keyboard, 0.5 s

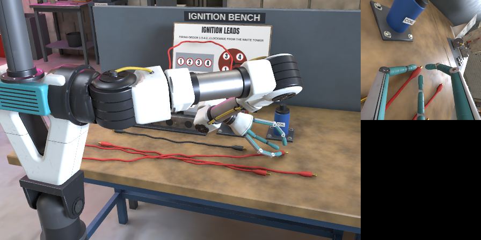R 319 667 1135, 81 59 -2, 27 -40 -87, 29, tips 0 -21 199, 19 10 199, -18 10 199. Base. Camera 699, -2 43 90, 100 4 0

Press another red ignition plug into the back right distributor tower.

> a2 f12 middle -1 1 0
